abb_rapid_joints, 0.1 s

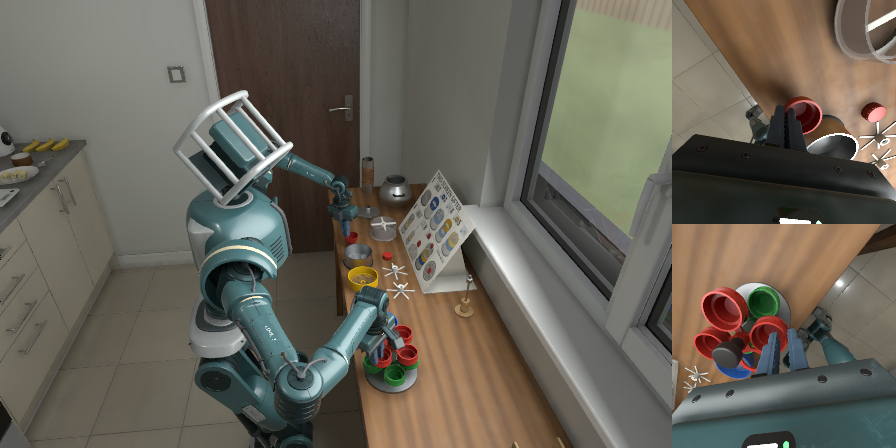R joints 70 69 -79 127 -101 82 -76, 368 -249 130, 8 9 -99, -71 -69 -12, 13. L joints 94 88 -118 105 -93 61 -113, 368 455 56, 9 -7 -99, 76 -64 12, 3. Torso joints 414. Base. Camera 208 -1075 1057, 7 85 -53, 100 -10 -3
T_ROB_R: MoveAbsJ [69.9,68.6,-78.5,126.9,-101.3,81.7,-76.3], vmax, fine, tool0;
T_ROB_R: g_MoveTo 12.9;
T_ROB_L: MoveAbsJ [94.1,87.6,-117.7,104.7,-93.5,60.8,-113.0], vmax, fine, tool0;
T_ROB_L: g_MoveTo 2.9;
Set_torso [413.8];
Set_base [0.0,0.0,0.0];

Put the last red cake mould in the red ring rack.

T_ROB_R: MoveAbsJ [74.9,65.6,-78.7,118.6,-96.9,85.9,-81.8], vmax, fine, tool0;
T_ROB_L: MoveAbsJ [97.8,89.3,-113.2,110.6,-93.3,69.1,-109.3], vmax, fine, tool0;
T_ROB_L: g_MoveTo 0.0;
Set_torso [412.6];
